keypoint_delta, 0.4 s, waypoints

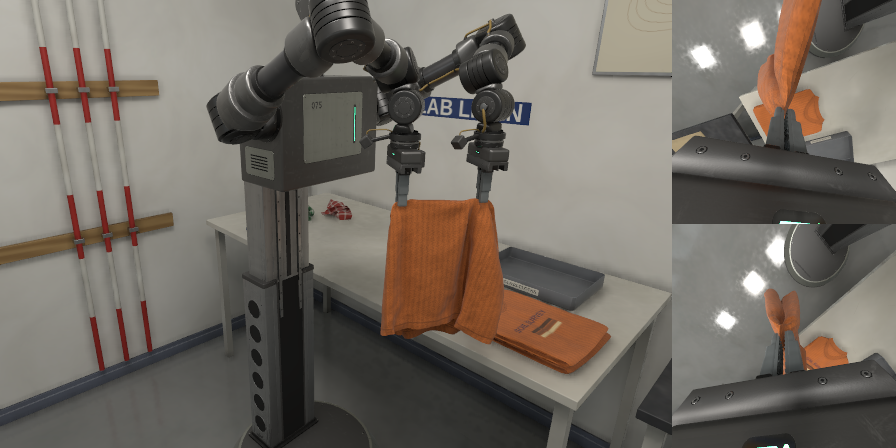R 151 288 1018, 0 100 0, -17 0 99, 5. L 347 289 1053, 0 100 0, -18 0 98, 3. Base. Camera 736, 0 32 95, 100 -1 0

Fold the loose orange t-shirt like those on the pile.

R499500499500500506502500497 L500500500500499495498499504 B579500499
